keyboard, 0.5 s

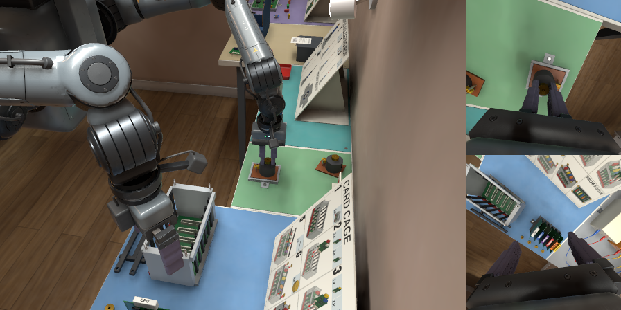R -137 495 361, 4 100 0, 61 -3 -79, 94. L 80 759 849, 0 100 0, -99 0 13, 21. Base. Camera 825, -2 66 75, 100 3 0

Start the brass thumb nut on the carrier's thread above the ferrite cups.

L> w1 e52 z10
